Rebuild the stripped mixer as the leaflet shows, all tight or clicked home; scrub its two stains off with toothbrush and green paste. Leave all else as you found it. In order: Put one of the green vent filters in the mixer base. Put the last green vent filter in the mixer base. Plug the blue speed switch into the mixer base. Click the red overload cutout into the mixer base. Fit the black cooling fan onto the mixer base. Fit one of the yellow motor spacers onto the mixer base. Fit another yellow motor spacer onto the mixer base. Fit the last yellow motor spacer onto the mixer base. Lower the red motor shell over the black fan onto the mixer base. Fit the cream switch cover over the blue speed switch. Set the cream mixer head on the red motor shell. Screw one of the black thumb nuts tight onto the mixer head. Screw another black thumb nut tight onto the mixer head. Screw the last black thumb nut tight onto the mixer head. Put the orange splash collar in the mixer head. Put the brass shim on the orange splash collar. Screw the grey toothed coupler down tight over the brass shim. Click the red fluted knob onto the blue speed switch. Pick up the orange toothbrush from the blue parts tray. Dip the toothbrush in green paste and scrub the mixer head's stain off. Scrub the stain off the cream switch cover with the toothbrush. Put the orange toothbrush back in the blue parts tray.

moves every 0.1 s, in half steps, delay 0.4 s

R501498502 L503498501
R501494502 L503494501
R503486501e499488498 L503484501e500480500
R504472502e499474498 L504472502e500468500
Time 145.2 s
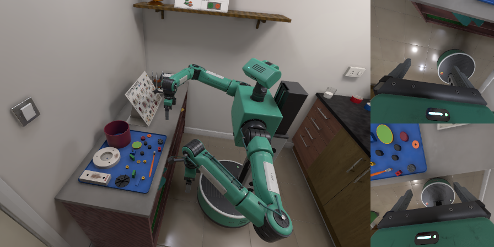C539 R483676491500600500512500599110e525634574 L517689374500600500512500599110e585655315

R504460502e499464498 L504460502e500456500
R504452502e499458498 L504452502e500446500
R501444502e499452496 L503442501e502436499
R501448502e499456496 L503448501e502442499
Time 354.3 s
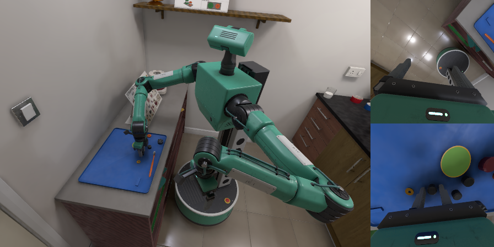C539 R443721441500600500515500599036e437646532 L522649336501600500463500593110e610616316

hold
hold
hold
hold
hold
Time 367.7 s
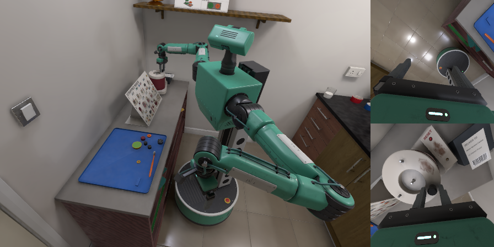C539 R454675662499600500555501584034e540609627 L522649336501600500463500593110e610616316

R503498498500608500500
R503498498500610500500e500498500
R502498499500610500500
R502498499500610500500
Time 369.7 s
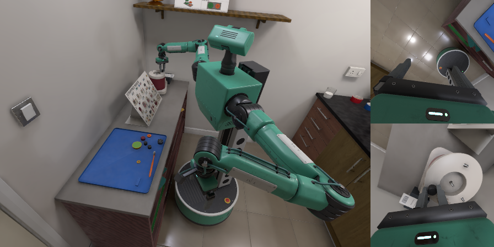C539 R454675661500600500411500454024e539603627 L522649336501600500463500593110e610615316

R502498499501610502500e497492499
R502498499499610503500
R502498499501610502500e502494499
R502498499500610500500
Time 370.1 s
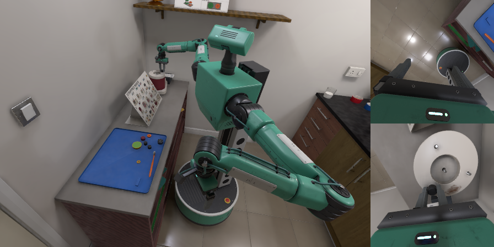C539 R454675661500600500406500535024e539601627 L522649336501600500463500593110e610615316

R502498499500604500500
R503496498501564502500
R503496498501522502500
R503496498500504500500
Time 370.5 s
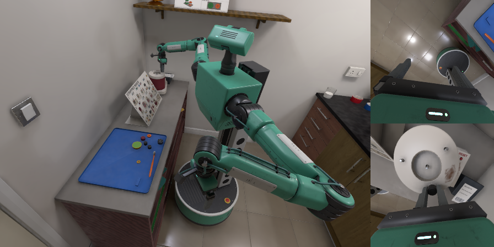C539 R454675661500600500462500592024e538599626 L522649336501600500463500593110e610615316

hold
hold
R503496498500452500510e504514502
R503496498500406500500
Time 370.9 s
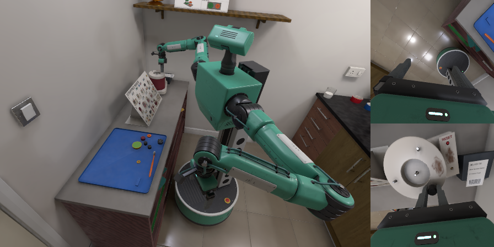C539 R454675662499600500511500599024e538597626 L522649336501600500463500593110e610615316

R504498499500390500500
R503498501500390500500e506514501
R503498501500390500500
R503498501500390500500
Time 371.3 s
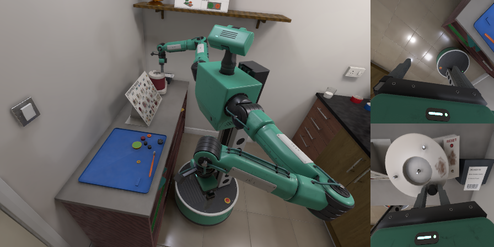C539 R454675661499600500488500599034e538598626 L522649336501600500463500593110e610615316

R503498501501390502500e506510501
R502498499501390502500
R502498499500390500500e503510501
R503498501502390499500
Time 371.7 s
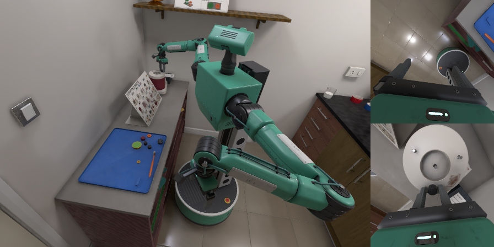C539 R454675661500600499419500558034e539600627 L522649336501600500463500593110e610615316

R503498501500390500500e503510501
R503498501500390500500
R502498499500390500500e503510501
R502498499500390500500
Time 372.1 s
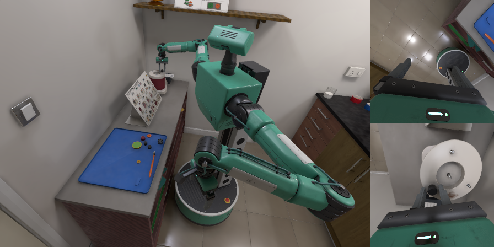C539 R454675661500600500402500479034e539602627 L522649336501600500463500593110e610615316

R502498499500390500500e503508501
R503498501500390500500
R503498501500390500500e503510501
R503498501500390500500
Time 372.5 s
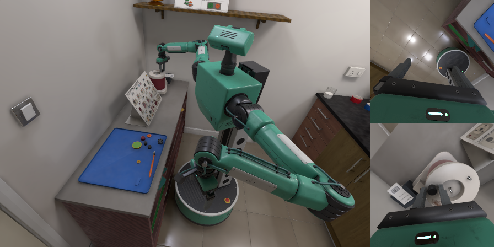C539 R454675661500600500450500414034e539604627 L522649336501600500463500593110e610615316

R502498499500390500500
R503498501500390500500e504504499
R503498501500390500500
R503498501500390500500e503512501
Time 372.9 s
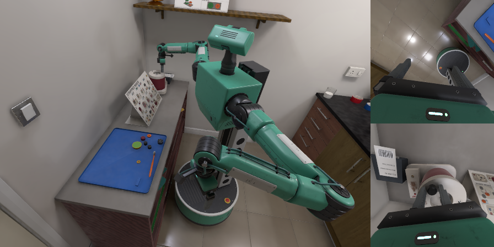C539 R454675661500600500529500404034e540606627 L522649336501600500463500593110e610616316

R502498499500390500500
R502498499500390500500
R502496499500390500500e498506501
R502498499500390500500
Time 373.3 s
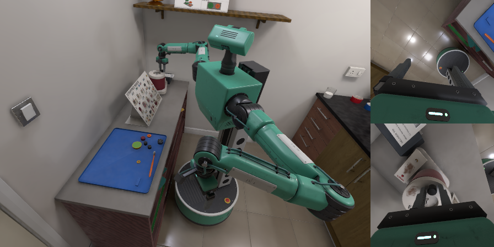C539 R454675662500600500590501457034e540606627 L522649336501600500463500593110e610615316

R503498501500390500500e498506501
R503498501500396500500
R503498501500434500500
hold
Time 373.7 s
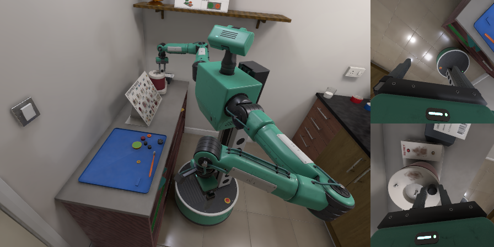C539 R454675661499600500593501538034e540608627 L522649336501600500463500593110e610615316

hold
R502498499500500500500
hold
R502498499500508500466
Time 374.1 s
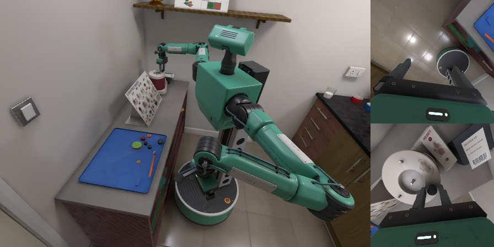C539 R454675662499600500556501583034e541608627 L522649336501600500463500593110e610615316

R503498501500546500500e500502500
R503498501500588500500
R502498499500608500500e500502500
R502498499500608500500
R502498499501610502500
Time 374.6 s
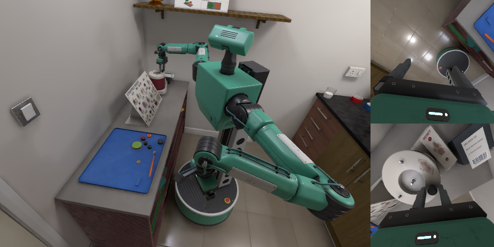C539 R454675661499600500560500580034e540608627 L522649336501600500463500593110e610615316

R502498499501610502500e500494500
R502498499498610501500
R502498499499610503500e500496500
R502498499501610502500
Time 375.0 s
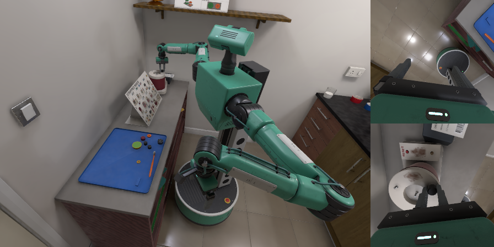C539 R454675662500600500599500514024e540608627 L522649336501600500463500593110e610615316

R502498499501612502500e500498500
R502498499501610502500
R502498499501610502500e504500499
R502498499501610502500
